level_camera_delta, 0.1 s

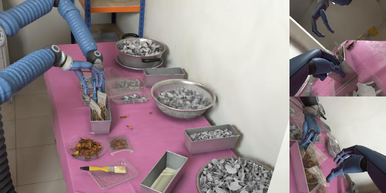R -183 751 1397, 41 91 -7, 74 -29 61, 49, tips 15 10 144, 23 74 142, 6 74 142, -11 74 138. L -175 903 1564, 13 87 -48, -22 50 84, 0, tips 14 -35 143, 24 -48 143, 6 -51 142, -9 -36 57. Camera 955, 3 49 87, 100 -6 0

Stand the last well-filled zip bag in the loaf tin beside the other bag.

R476486459500500501501t500498499i500500500m500500500r500500500 L500493500489500498500t502476496i496513494m500511495r500501500
